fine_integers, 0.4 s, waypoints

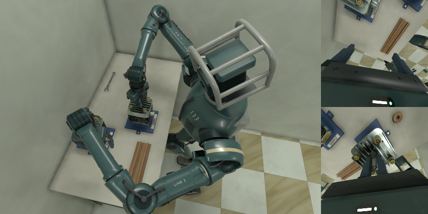R 354 -133 193, 0 0 -100, -61 -79 0, 17. L 510 132 277, 1 0 -100, -100 1 -1, 110. Base. Camera 271 432 1016, -3 -54 -84, -100 3 1
35358,-13311,19305,-29741,10106,11,1686,51024,13182,27719,-22061,22332,-78,11000,0,0,0

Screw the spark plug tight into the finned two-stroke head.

35397,-13263,19415,-28244,13740,11,985,50957,13286,27723,-22169,22229,-75,11000,3,19,-2
